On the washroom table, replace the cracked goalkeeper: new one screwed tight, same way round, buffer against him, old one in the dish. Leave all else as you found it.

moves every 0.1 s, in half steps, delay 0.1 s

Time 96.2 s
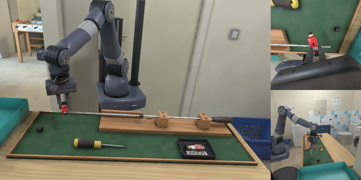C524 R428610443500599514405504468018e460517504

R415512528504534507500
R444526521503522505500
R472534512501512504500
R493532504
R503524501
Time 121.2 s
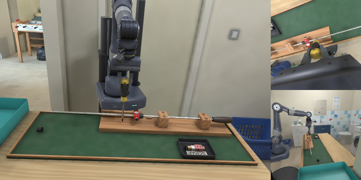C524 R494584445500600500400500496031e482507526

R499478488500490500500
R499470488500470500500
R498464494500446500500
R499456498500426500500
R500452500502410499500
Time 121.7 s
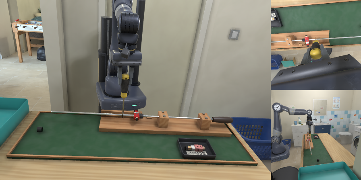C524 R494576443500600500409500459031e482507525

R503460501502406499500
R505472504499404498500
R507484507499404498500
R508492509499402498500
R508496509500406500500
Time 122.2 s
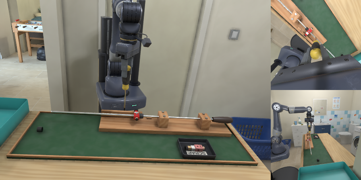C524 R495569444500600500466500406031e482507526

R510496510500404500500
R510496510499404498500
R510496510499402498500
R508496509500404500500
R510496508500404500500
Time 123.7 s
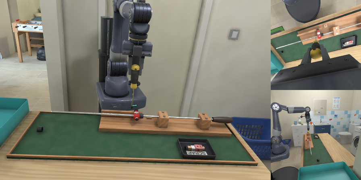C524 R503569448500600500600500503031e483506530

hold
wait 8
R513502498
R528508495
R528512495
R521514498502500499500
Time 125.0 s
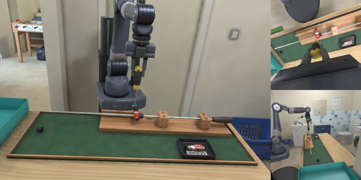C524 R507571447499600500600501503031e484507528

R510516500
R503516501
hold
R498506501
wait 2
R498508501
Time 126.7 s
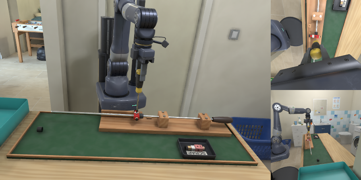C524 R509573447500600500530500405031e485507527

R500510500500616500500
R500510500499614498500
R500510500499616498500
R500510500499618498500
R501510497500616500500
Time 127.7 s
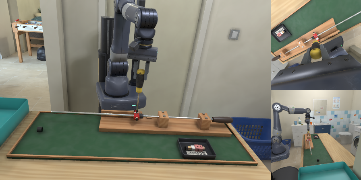C524 R509573447500600500404500529031e485507527

R499510498498616501500
R499510498498618501500
R497510499498618501500
R497510499498616501500
R497510499499616503500
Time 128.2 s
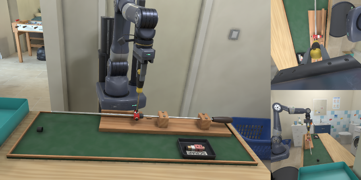C524 R509573447500600500489500599031e485507527

R499510498499618503500
R497510499499616503500
R497510499499616503500
R497510499501606502500
R498510501501568502500
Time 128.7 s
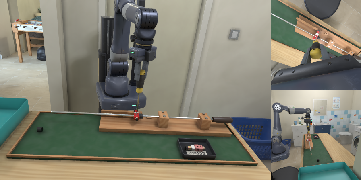C524 R509574447500600501576500565031e485507527

R498510501
hold
hold
R498500501500502500500
R498490501500496500500
R498488501500454500500
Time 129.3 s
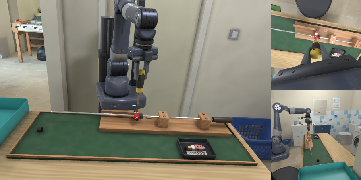C524 R509574447500600501588500548031e485507527

R498494501500408500500
R500498500500388500500
R500498500500384500500
R498498501501386497500
R498500501501386497500
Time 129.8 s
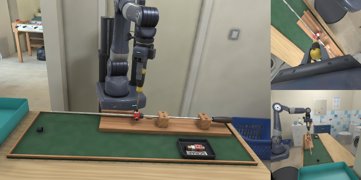C524 R509572447499600500518500598031e485507527

R497500499500386500500
R498500501500388500500
R498498501500386500500
R498498501502386499500
R500498500502384499500
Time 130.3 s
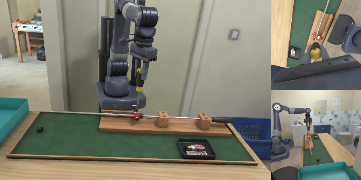C524 R509572447499600499423500563031e485507528

R500500500499388498500
R498500501499388498500
R498498501500386500500
R498498501500386500500
R498500501502386499500
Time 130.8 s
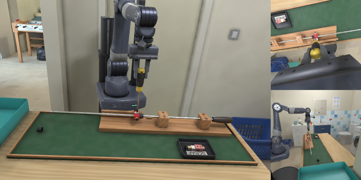C524 R509572447500600499407500462031e485507528

R498500501502386499500
R500500500500384500500
R498498501499386498500
R498498501499384498500
R498498501500386500500
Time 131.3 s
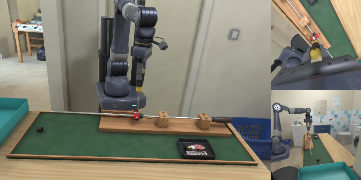C524 R509572447501600500488500401031e485507527

R500500500500392500500
R500508500500434500500
R498512501500482500500
R498508501500544500500
R500504500499592498500
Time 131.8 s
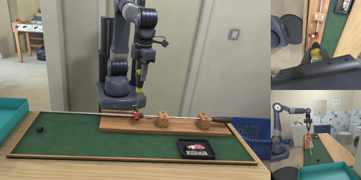C524 R509574447500600501542501409031e485507527

R500504500499610498500
R500504500500616500500
R500504500500614500500
R500502500497616499500
R500502500497616499500
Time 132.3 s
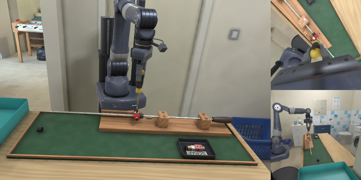C524 R509574447500600500445500417031e485507527

R500502500499616498500
R500502500499614498500
R500502500498616501500
R500502500498614501500
R499502498497616499500
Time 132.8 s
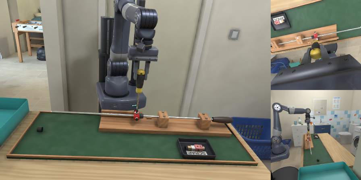C524 R509574447499600500400499508031e485507527

R499502498497618499500
R499502498498616501500
R499504498498616501500
R497504499498614501500
R497504499498616501500
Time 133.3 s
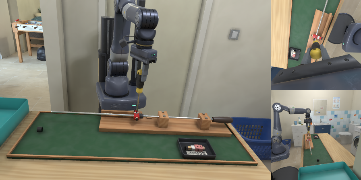C524 R509574447499600500460499592031e485507527

R498504501498614501500
R498504501498614501500
R498504501498616501500
R499504498499614503500
R499504498499610503500
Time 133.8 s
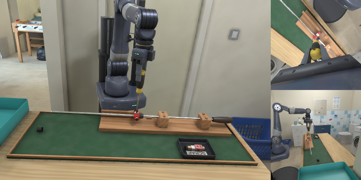C524 R509574447500600500561500579031e485507527

R498504501500570500500
hold
R498504501500504500500
hold
R500502500
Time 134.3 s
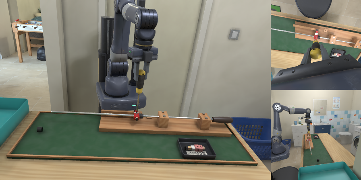C524 R509574447500600501588500548031e485507527

R498494501500502500500
R498488501500496500500
R498488501500454500500
R500494500500408500500
R500498500500386500500
R498500501499386498500
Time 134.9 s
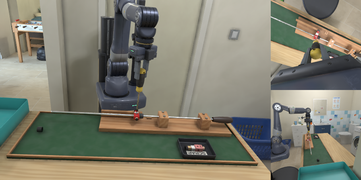C524 R509572447499600501566500575031e485507527

R498500501501386497500
R498498501502384499500
R498498501500388500500
R498498501500386500500
R498498501500384500500
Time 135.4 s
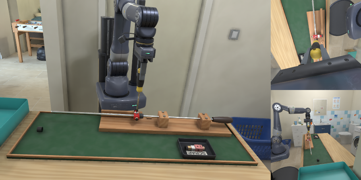C524 R509572447499600499456500590031e485507528

R500500500502386499500
R500500500502386499500
R498500501502388499500
R498498501499384498500
R498498501499384498500
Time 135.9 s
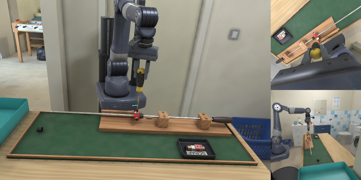C524 R509572447500600500401500516031e485507527

R498498501500386500500
R498500501502388499500
R500500500502386499500
R500498500500384500500
R498498501500386500500
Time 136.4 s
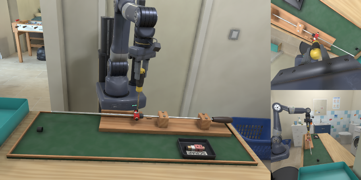C524 R509572447501600500448501414031e485507527

R498498501499386498500
R498500501499386498500
R498500501500394500500
R498506501500432500500
R500512500500484500500
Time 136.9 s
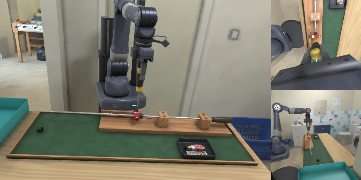C524 R509572447500600500539500408031e485507527

R498508501500544500500
R500502500500590500500
R498502501499612498500
R500502500500614500500
R500502500500612500500
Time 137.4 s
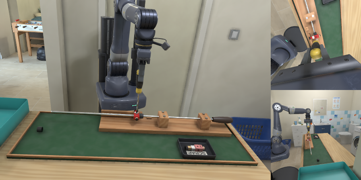C524 R509574447500600500494500400031e485507527

R500502500500612500500
R498502501499616498500
R500502500499614498500
R500502500498614501500
R500502500498612501500
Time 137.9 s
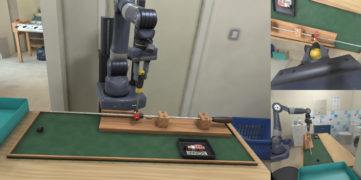C524 R509574447500600500409500458031e485507527

R500502500497614499500
R499502498497616499500
R499502498500614500500
R499502498500614500500
R498502501498612501500
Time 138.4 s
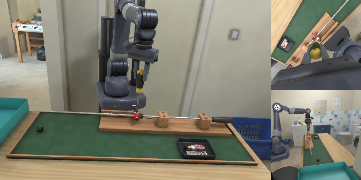C524 R509574447499600500426499567031e485507527

R498502501498614501500
R498502501498614501500
R500502500498614501500
R500502500498614501500
R497502499500612500500
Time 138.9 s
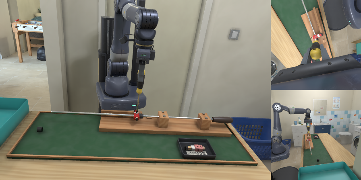C524 R509574447499600500524500597031e485507527

R497502499500612500500
R498502501498608501500
R498502501498566501500
R498502501500526500500
hold
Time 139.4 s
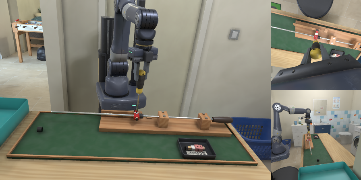C524 R509574447500600500587500549031e485507527

hold
R500496500500500500500
R500490500500494500500
R498488501500452500500
R498494501500406500500
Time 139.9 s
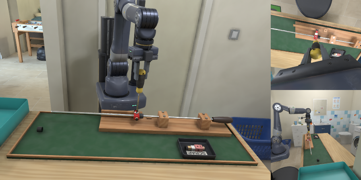C524 R509573447499600501585500553031e485507527

R498498501500388500500
R500498500501388497500
R498498501501388497500
R497500499500384500500
R498500501500384500500
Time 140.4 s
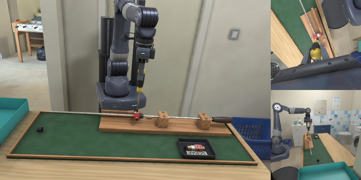C524 R509573447499600500486500599031e485507527

R500498500502388499500
R498498501502388499500
R498498501499386498500
R498498501499386498500
R498498501500386500500
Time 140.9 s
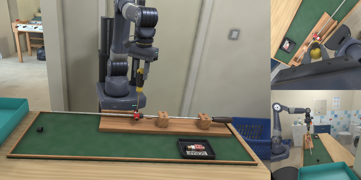C524 R509572447500600499407500536031e485506528

R500500500502386499500
R500500500502386499500
R498500501500386500500
R498498501500386500500
R498498501500384500500
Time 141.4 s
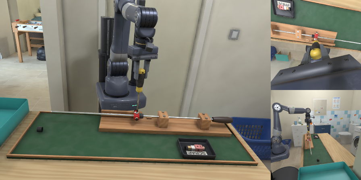C524 R509573447500600500424500435031e485507527

R498498501501386497500
R498498501501386497500
R500500500500388500500
R500500500500386500500
R498500501500394500500
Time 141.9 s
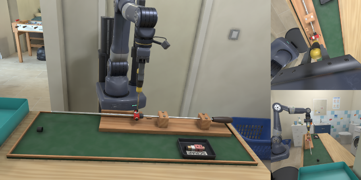C524 R509573447501600501510501400031e485507527

R498506501499434498500
R498512501499484498500
R498508501500542500500
R500504500500590500500
R500504500500610500500
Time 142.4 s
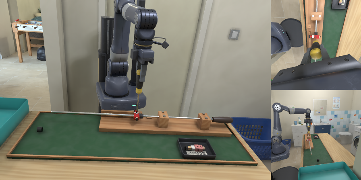C524 R509574447500600500516500401031e485507527

R500504500500614500500
R500504500499614498500
R500504500499616498500
R500504500499618498500
R500504500500618500500
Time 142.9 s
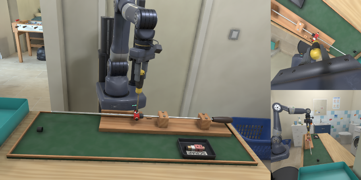C524 R509574447500600500422500438031e485507527

R500504500500618500500
R500504500498614501500
R500504500498614501500
R500504500497616499500
R500504500497618499500
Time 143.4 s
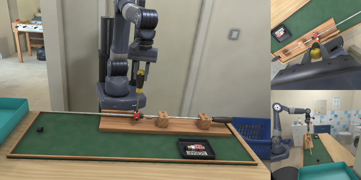C524 R509574447499600500404500529031e485507527

R499504498500616500500
R499504498500616500500
R498504501498616501500
R498504501498616501500
R498504501498616501500
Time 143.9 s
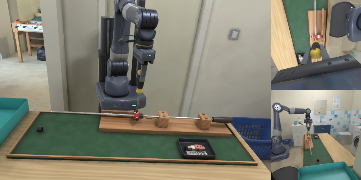C524 R509574447499600500490500599031e485507527

R499504498500618500500
R500504500498616501500
R500504500498616501500
R498504501498608501500
R497504499500568500500
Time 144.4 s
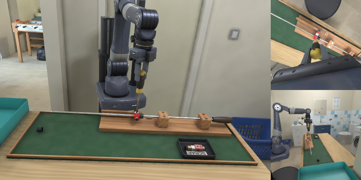C524 R509574447499600501582500557031e485507527

R498504501500524500500
hold
R498504501500502500500
hold
R500496500500504500500
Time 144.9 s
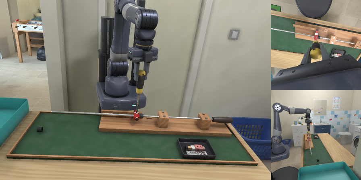C524 R509574447500600501587500549031e485507527

R500490500500496500500
R498488501500454500500
R498494501500408500500
R498498501499388498500
R498498501501388497500
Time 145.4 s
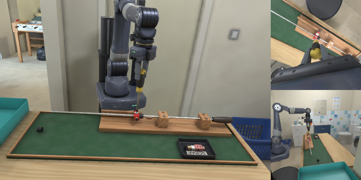C524 R509573447499600500548501588031e485507527

R498498501502388499500
R500500500500386500500
R500500500500386500500
R498498501500386500500
R498498501502384499500
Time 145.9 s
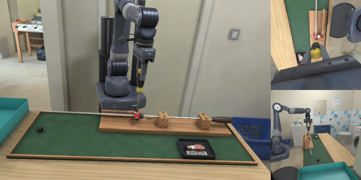C524 R509573447499600499457500590031e485507527

R498498501502384499500
R497500499502384499500
R498500501499384498500
R498500501499386498500
R498498501500386500500
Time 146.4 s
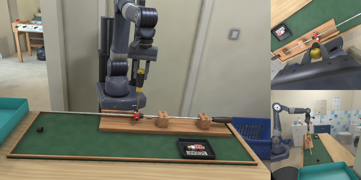C524 R509573447500600499400500494031e485506528

R500498500502384499500
R500498500502386499500
R498500501500384500500
R498500501499384498500
R498498501499384498500
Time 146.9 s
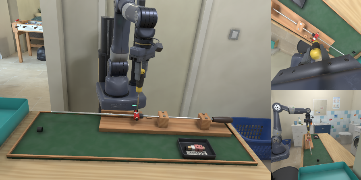C524 R509573447501600500458500409031e485507527

R498498501500386500500
R498498501500386500500
R500500500500396500500
R500506500500434500500
R498512501500484500500
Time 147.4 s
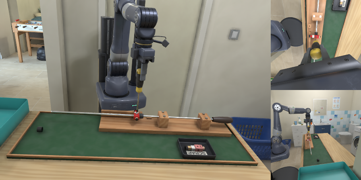C524 R509573447500600500547500412031e485507527

R498510501500544500500
R498504501500590500500
R500504500500612500500
R500504500500614500500
R500504500500616500500
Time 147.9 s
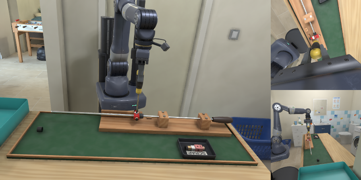C524 R509574447500600500485500401031e485507527

R498504501499616498500
R498504501499616498500
R500504500500618500500
R502504499500616500500
R500504500498616501500
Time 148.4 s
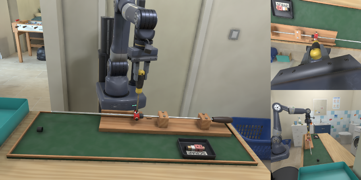C524 R509574447500600500406500466031e485507527

R500504500498616501500
R500504500500616500500
R500504500499616498500
R498504501497618499500
R500504500498618501500
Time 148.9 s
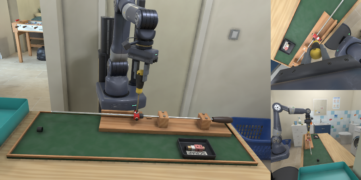C524 R509574447499600499433500574031e485507528

R499504498500616500500
R499504498500616500500
R498504501498614501500
R498504501498614501500
R498504501498616501500
